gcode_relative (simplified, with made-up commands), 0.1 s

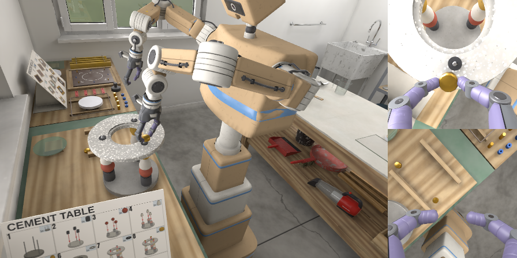R 367 -417 1105, 15 -15 -98, -70 -71 0, 37, tips 0 -27 130, 0 27 130. L 408 31 1099, 9 -15 -98, -86 -51 0, 23, tips 0 14 145, 0 -25 146. Base. Camera 573 700 1634, -38 -72 -59, -91 41 8

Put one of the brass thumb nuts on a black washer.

T1 G91 G1 X0.0 Y-0.2 Z-0.4 A0.0 B0.0 C0.0 S37.3
T2 G91 G1 X0.3 Y-4.8 Z-1.1 A0.0 B0.0 C0.0 S8.7
